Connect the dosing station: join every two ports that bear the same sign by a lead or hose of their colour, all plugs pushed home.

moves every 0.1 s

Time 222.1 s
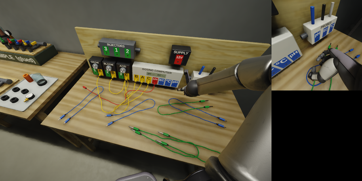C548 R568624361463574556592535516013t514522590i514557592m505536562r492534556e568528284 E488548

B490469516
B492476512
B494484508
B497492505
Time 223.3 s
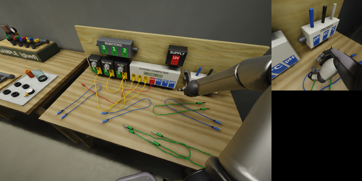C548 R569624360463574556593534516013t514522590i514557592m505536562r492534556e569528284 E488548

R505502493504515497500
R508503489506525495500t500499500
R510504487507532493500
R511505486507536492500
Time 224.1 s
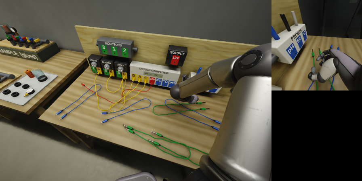C548 R579627353523568569585520452014t514521590i514558592m505536562r492534556e562533293 E488548

R514505487496538493500
R514505488493538495500
R514505488491538497500
R515505488490537500500
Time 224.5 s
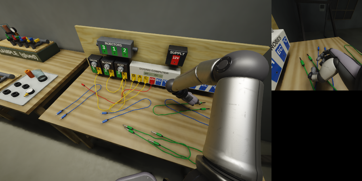C548 R585629348554571546557510418014t514521590i514558592m505536562r492534556e558540300 E488548

R516506488490537502500
R517508489490536505500
R519511491491533506500
R519519494494524506500
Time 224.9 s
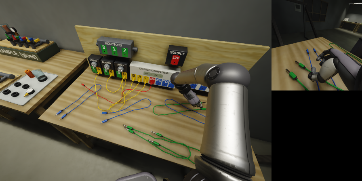C548 R591633344562577513519502402014t514521590i514558592m505536562r492534556e560551305 E488548

R518524497497514503500
R512520498
hold
R501503499500500500500
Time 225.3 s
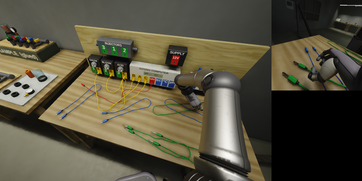C548 R595639343561579507511500401014t514521590i514558592m505536562r492534556e562559307 E488548

hold
hold
hold
R510505500500501500500
R520512501500502500500
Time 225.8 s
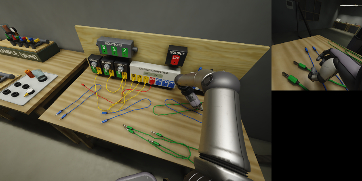C548 R596639344561579506510500401014t514521590i514558592m505536562r492534556e562560307 E488548

R526518501500503500500
R524519501500503500500
R517518500
R511518500
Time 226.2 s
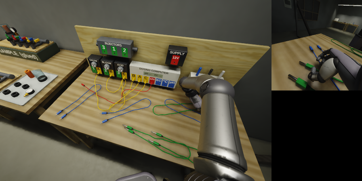C548 R604646344561579504507500400014t514521590i514558592m505536562r492534556e564569308 E488548

R505516499
R502514499
R500509499
hold
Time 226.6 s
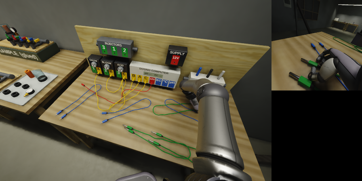C548 R605651344561579504507500400014t514521590i514558592m505536562r492534556e564574308 E488548

hold
Rt500504500i500496500
Rt500505500i500495500
Ri501495500
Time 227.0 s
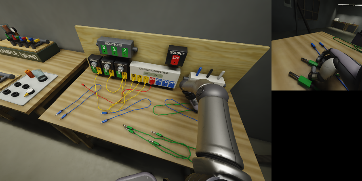C548 R605651344561579504507500400010t514523590i514556592m505536562r491534555e564574309 E488548

Ri501495500
Ri501495500
Rt500501500i500495500
Rt500502500i500494500
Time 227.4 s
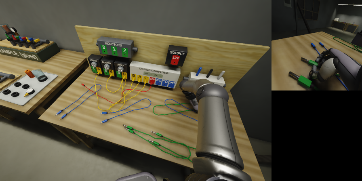C548 R605651344561579504507500400005t514526590i515550592m505536562r491534555e564574309 E488548

Rt500503500i500496500
Rt501502499i501497498
Rt501506497i502493495m500500498r500501498
Rt501510495i502489493m500500497r500500497
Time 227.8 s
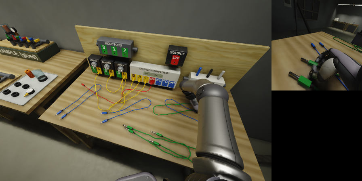C548 R605651344561579504507500400003t515526590i516548592m505536561r491534555e564574309 E488548

hold
Rm500500497r500500498
Rr500500498
Rm501500497r500500498
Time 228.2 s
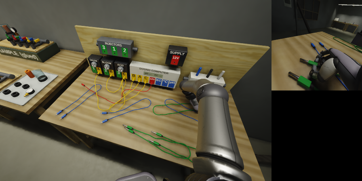C548 R605651344561579504507500400003t515526591i518548592m505536558r491534553e564574309 E488548

R499498500r500500498
R499496500
R499494500m500500498r500500498
R499493500t501509496i500491495r500501498
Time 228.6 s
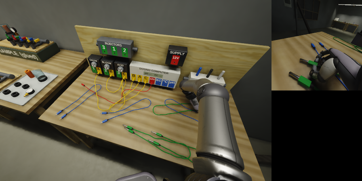C548 R605651344561579504507500400003t514526591i518548592m506536555r491534550e564573308 E488548

R499493499t501506497i499493497m500501498r500501498
Rt501505498i499494498r500501498
Ri499494497m500501499
R500499499
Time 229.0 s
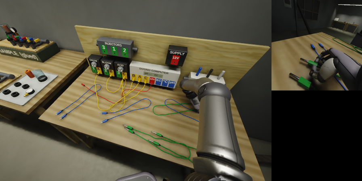C548 R605649344561579504507500400003t515526591i516548593m506537553r491536548e564572308 E488548

hold
hold
R499489499t501508496i502492495m500500501
R499478499t501512494i502488492
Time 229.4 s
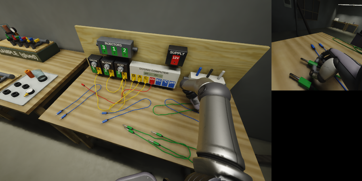C548 R605649344561579504507500400004t515526591i516548593m506537553r491536548e564571308 E488548

R499466497500500499500t501513494i502488492
R498459495500500497500i501487492m500500499
R497451492500500495500r500501499
R496444490501500494500
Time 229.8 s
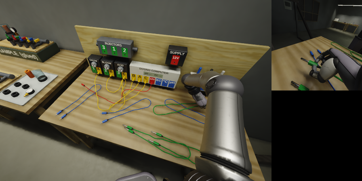C548 R605636343563577504507500400003t514526591i515547593m506537553r491536548e566561306 E488548

R496439489501501493500e501454483
R496437488501501493500t502515492i503486490e498455482
R495436488500501493500t502517491i504484489
R495437489500500493500t502519489i504482486
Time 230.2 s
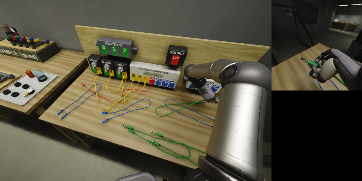C548 R604618340568573505507501400003t514526591i515547593m506537553r491537547e566545300 E488548

R496441489500500493500t503522487i505480484
R496447490500500494500t503524485i505478482
R497464493t502520488i504481485
Rt501515491i503485489m500501499r500500499
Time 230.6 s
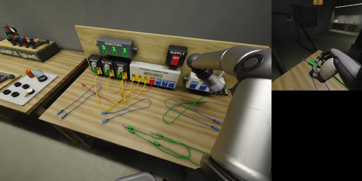C548 R603597337574567505507500400003t514527591i516548593m506537553r491537547e565535293 E488548

R499494499t501513493i502487491
hold
hold
hold
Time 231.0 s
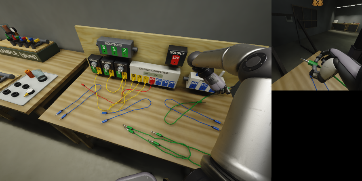C548 R603596336574567505507500400004t514527591i517548593m506538552r491537546e565534293 E488548

hold
hold
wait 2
B501502499
B504508497
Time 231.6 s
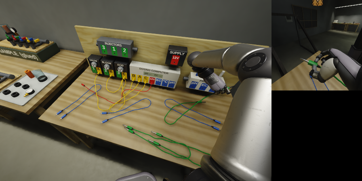C548 R603596336574567505507500400004t514527591i517548593m506538552r491537546e565534293 E488548

R498499500 B508517494
R496499500500500499500 B512527490
B515536487
B519544484
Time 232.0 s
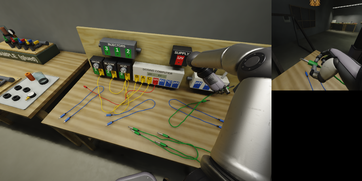C548 R602596336574567505507500400004t514527591i517548593m506538552r491537546e564534293 E488548

R499499500 B522550481
B525555479
B527559478
B529563477
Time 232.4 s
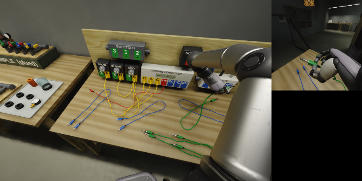C548 R603596337574567505507500400004t514527591i517548593m506538552r491537546e567535293 E488548

B530565475
B530565475
B529564476
B528561477
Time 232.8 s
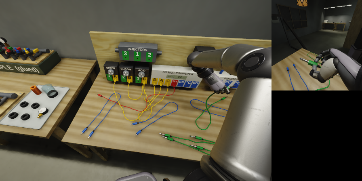C548 R603596337574567505507500400004t514527591i517548593m506538552r491537546e568535293 E488548

B526558478
B524553480
B521548482
B518540485
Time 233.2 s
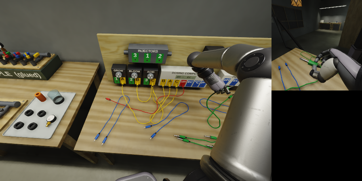C548 R603596337574567505507500400004t514527591i517548593m506538552r491537546e567535293 E488548

B515532488
B511523491
B506515494
hold
